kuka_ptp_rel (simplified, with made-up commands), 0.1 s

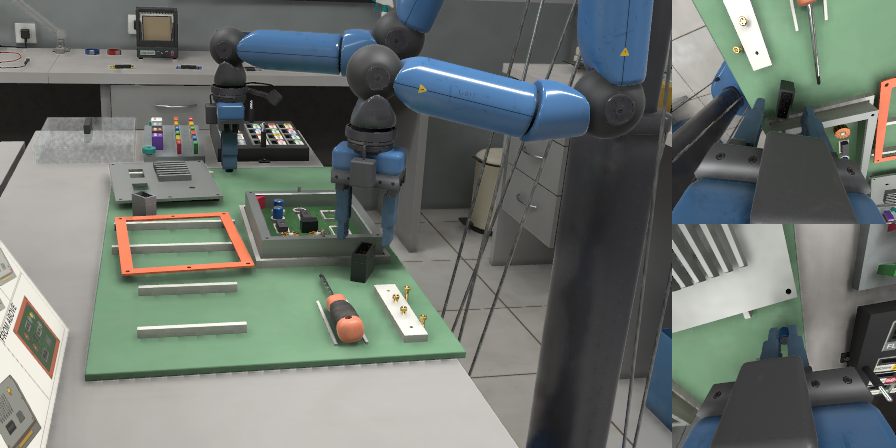R joints 19 14 76 0 -90 -20, 496 -362 891, 0 0 -100, 0 -100 0, 14. L joints -9 -13 114 0 -102 71, 352 174 937, 0 0 -100, 89 -46 0, 54. Torso joints 832. Base. Camera 637 1238 1342, -21 -92 -34, -98 20 5

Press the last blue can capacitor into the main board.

R: PTP_REL {A1 -0.01, A2 -0.16, A3 1.80, A4 0.00, A5 -1.63, A6 0.01}
R: GRIP(0.3)
